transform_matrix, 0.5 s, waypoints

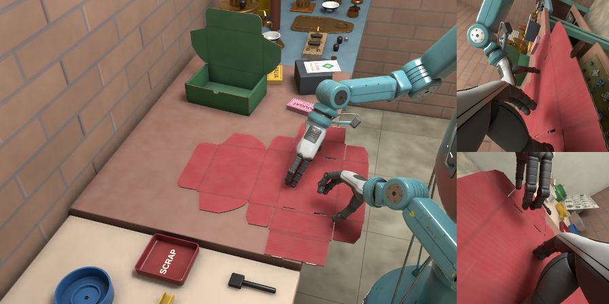R 471 -26 14, 21 -4 -98, 23 97 1, 96, tips 15 -12 122, 21 106 124, 4 106 125. L 373 107 42, 54 9 -84, -50 84 -23, 63, tips 15 -9 124, 21 -86 125, 4 -87 125. Base. Camera 327 898 849, 28 -72 -64, -95 -32 -5
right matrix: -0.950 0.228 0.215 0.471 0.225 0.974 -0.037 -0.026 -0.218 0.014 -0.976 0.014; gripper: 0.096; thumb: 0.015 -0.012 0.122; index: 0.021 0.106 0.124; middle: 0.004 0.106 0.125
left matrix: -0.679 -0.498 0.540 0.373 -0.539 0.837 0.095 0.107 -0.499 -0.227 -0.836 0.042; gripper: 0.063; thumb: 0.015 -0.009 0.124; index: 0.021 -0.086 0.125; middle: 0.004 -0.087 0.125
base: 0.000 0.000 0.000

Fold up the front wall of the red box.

right matrix: -0.951 0.231 0.205 0.470 0.225 0.973 -0.052 -0.029 -0.211 -0.003 -0.977 0.001; gripper: 0.088; thumb: 0.017 -0.007 0.123; index: 0.021 0.105 0.125; middle: 0.004 0.101 0.126
left matrix: -0.519 -0.302 0.800 0.287 -0.526 0.850 -0.020 0.054 -0.674 -0.431 -0.600 0.043; gripper: 0.060; thumb: 0.015 -0.010 0.124; index: 0.021 -0.084 0.126; middle: 0.004 -0.084 0.125
